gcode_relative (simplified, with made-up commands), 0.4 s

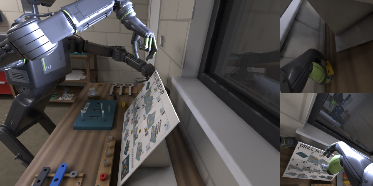R 584 -84 353, 0 0 -100, 100 0 0, 29, tips 15 25 124, 24 69 125, 6 69 125, -10 40 66, -21 39 60. L 680 124 35, 25 23 -94, -68 73 0, 34, tips 15 -11 124, 15 -77 125, 6 -44 68, -10 -40 60, -21 -40 55. Base. Camera 702 -674 478, -18 89 -43, 97 22 6

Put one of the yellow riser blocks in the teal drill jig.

T1 G91 G1 X-0.6 Y1.0 Z0.3 A0.0 B0.0 C0.0 S29.3
T2 G91 G1 X-59.3 Y10.1 Z15.6 A0.0 B0.3 C-14.0 S19.2
T2 M100 (middle) 0.0 0.0 -2.4
T2 M100 (ring) 0.0 -0.5 -1.4
T2 M100 (little) -0.4 -1.3 -2.2
